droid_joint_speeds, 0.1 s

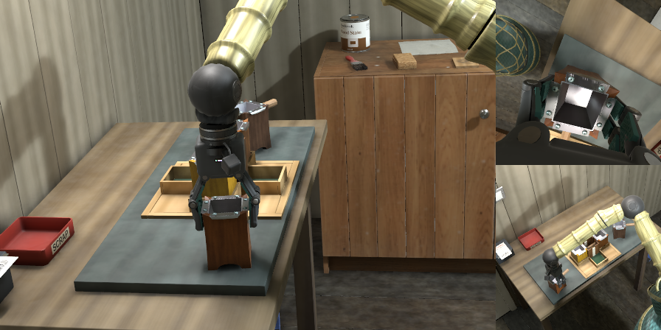R joints 126 23 53 101 -59 -65 -23, 728 -24 106, 1 0 -100, 99 -11 1, 80. Torso joints 519. Camera 775 1277 727, -7 -92 -38, -99 10 -8

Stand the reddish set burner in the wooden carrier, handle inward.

[0.20, 0.05, 0.00, -0.08, 0.21, -0.18, 0.07, 0.39, 0.001]
